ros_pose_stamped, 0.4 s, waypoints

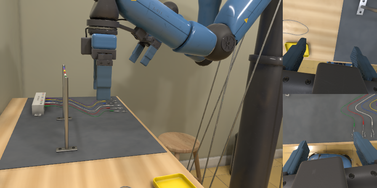R 417 -79 235, 51 11 -85, 20 -98 -1, 94. L 590 275 199, 0 0 -100, 0 -100 0, 94. Base. Camera 641 816 319, -26 -94 -23, -97 25 6
right_pose: {position: {x: 0.4166, y: -0.0792, z: 0.2352}, orientation: {x: -0.958, y: -0.094, z: -0.269, w: 0.029}}
right_gripper: {position: 0.0940}
left_pose: {position: {x: 0.5895, y: 0.2754, z: 0.1985}, orientation: {x: -1.000, y: 0.001, z: 0.000, w: 0.000}}
left_gripper: {position: 0.0940}
base: {forward: 0.0000, left: 0.0000, turn_left: 0.000}

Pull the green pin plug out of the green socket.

right_pose: {position: {x: 0.4161, y: -0.0791, z: 0.2355}, orientation: {x: -0.958, y: -0.094, z: -0.270, w: 0.029}}
left_pose: {position: {x: 0.5891, y: 0.2755, z: 0.1988}, orientation: {x: -1.000, y: 0.001, z: -0.001, w: 0.000}}
base: {forward: 0.0499, left: 0.0099, turn_left: 0.059}
